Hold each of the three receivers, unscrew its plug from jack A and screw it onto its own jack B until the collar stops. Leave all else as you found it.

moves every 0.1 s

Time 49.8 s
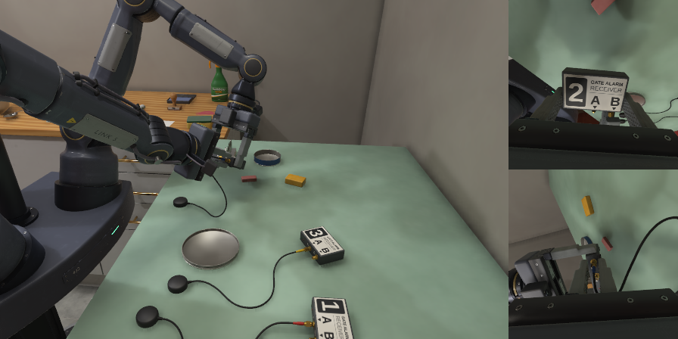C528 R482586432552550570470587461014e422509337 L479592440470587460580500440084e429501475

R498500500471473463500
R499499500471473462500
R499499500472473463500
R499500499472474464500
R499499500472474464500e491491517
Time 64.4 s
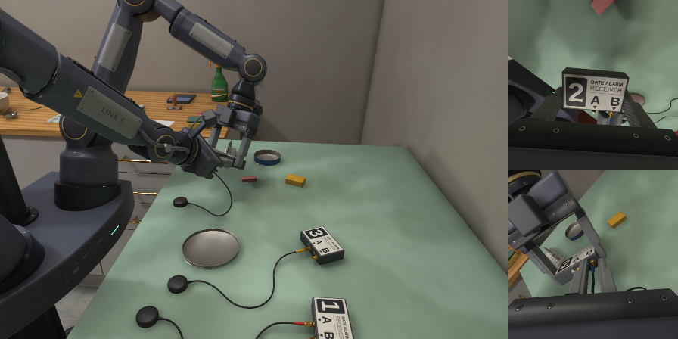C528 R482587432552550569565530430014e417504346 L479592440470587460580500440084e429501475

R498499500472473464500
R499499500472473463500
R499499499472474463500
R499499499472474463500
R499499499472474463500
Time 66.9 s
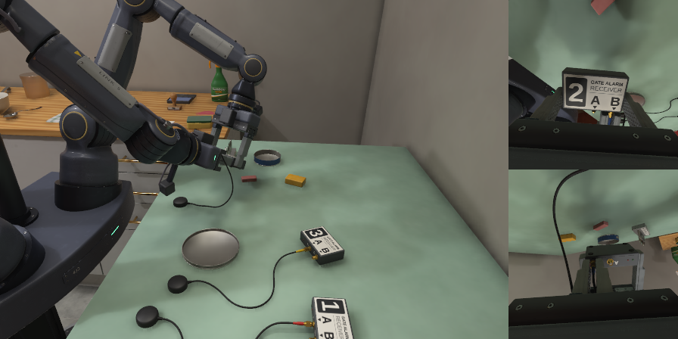C528 R482587432552550569420500560007e399500385 L479592440470587460580500440084e429501475

hold
R499499499502502502500
R499499499512512515500
R499499499523522529500
R499499499528527536500
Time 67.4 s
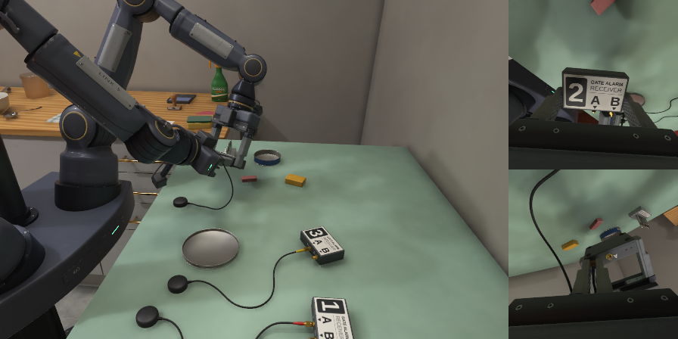C528 R482587432552550569434473570007e401499381 L479591440470587460580500440084e429501475

R499499499529527537500
R499499499528527536500
R499499499528527536500e508499482
R499499499529527537500
R499500499529527537500
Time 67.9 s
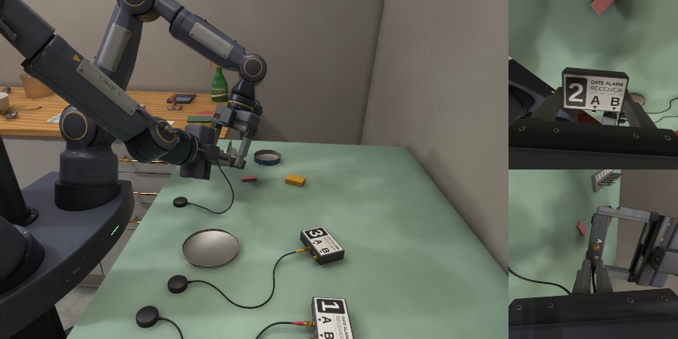C528 R482587432552550569519414548007e406498370 L479592440470587460580500440084e429501475

R499500499529528538500
R499499499528527537500
R499499499528527537500
R499499499528527537500
R499500499529527537500e509505481
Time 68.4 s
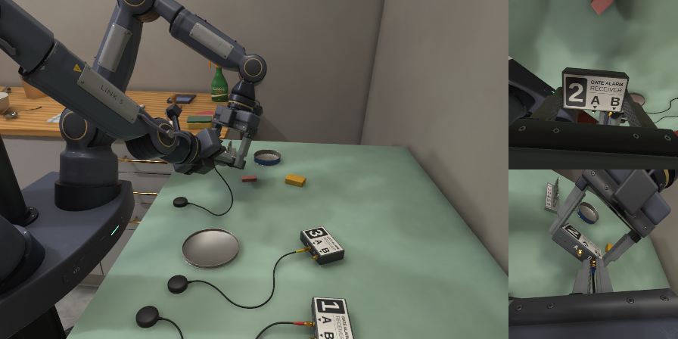C528 R482587432552550569581444480007e411500358 L479592440470587460580500440084e429501475

R499500499528527537500
R498500499528527537500
R498499499528527537500
R498500500529527537500
R499500500529527537500
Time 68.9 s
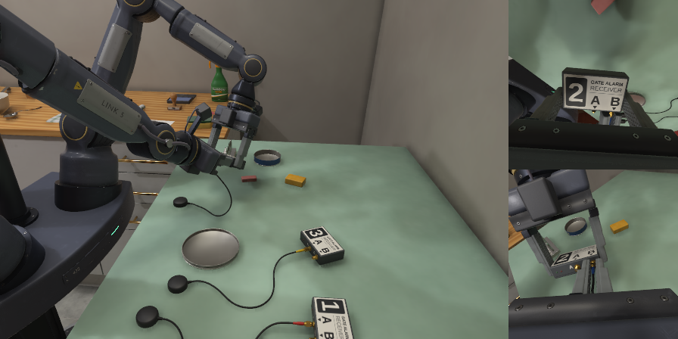C528 R482587432552550569572518433007e416503348 L479592440470587460580500440084e429501475

R499500500528527536500
R499499499529527537500
R498499500529527538500
R498499500528526536500
R498499500529527537500
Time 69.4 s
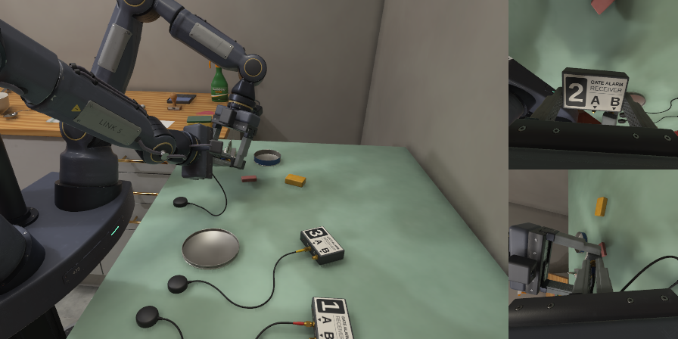C528 R482587432552550569492584446007e420507341 L479592440470587460580500440084e429501475

R498499500529527537500
R499499500529527537500
R499499500526525534500
R499499500516515521500
hold
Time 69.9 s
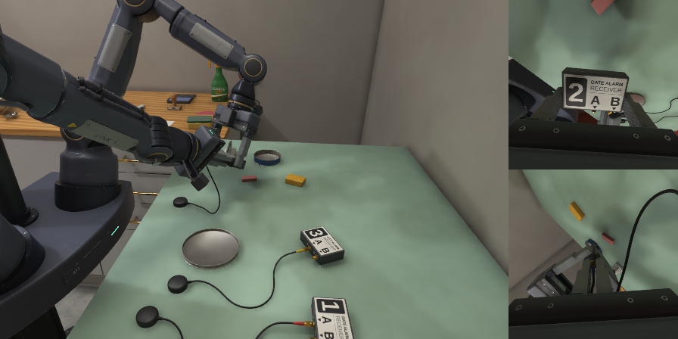C528 R482587432552550569434575495007e423511336 L479591440470587460580500440084e429501475

hold
R498499500500500499510
R498499500500500500507
hold
hold
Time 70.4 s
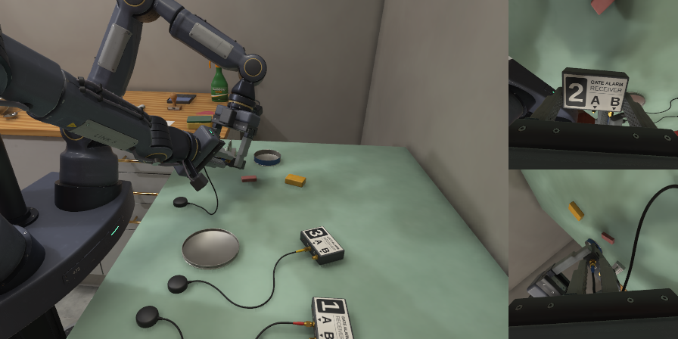C528 R482587433552550569434575495014e423511336 L479592440470587460580500440084e429501475

R500499499498498497500
R499499499488489484500
R499500499478479471500
R499500500473474464500
R499499499471472463500
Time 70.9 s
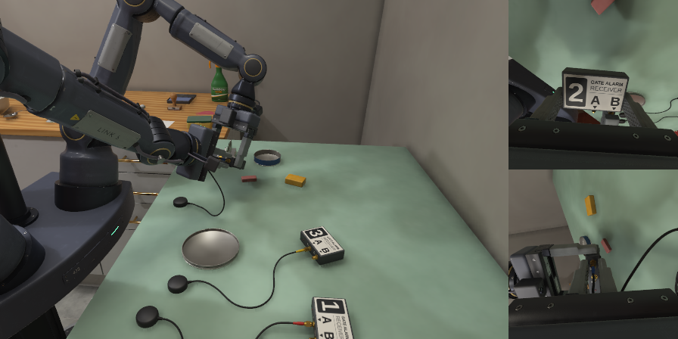C528 R482587433552550570478586454014e422509338 L479592440470587460580500440084e429501475

R499499499472473463500
R499499499472473463500e493491514
R498499500471473463500
R499499500471473463500
R499500500471473462500
